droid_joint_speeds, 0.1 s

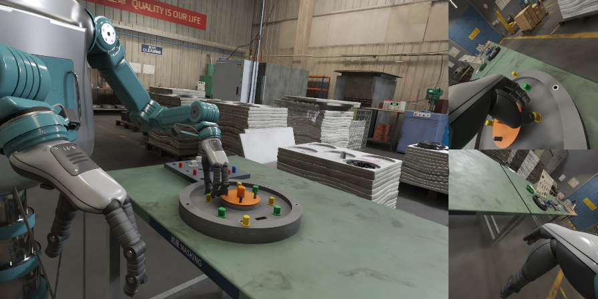R joints 19 11 -11 121 6 -96 15, 473 -206 137, 0 0 -100, 100 0 0, 96, tips 15 -12 123, 21 106 124, 4 106 125. L joints 11 40 -14 111 50 -67 -13, 438 256 67, 0 0 -100, -80 60 0, 22, tips 15 -28 124, 24 -66 126, 6 -65 125. Torso joints 351. Base. Camera 694 -434 342, -31 93 -21, 94 34 9

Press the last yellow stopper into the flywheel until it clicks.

[0.01, 0.00, 0.00, -0.03, 0.00, 0.01, 0.00, 0.00, 0.000, 0.000, 0.000, 0.000, 0.000, 0.000, 0.000, 0.000, 0.000, -0.01, -0.07, -0.07, -0.18, -0.04, 0.14, -0.11, 0.76, 0.000, 0.000, 0.000, 0.000, 0.000, 0.000, 0.000, 0.000, 0.000, 0.000, 0.000, 0.000, 0.00]
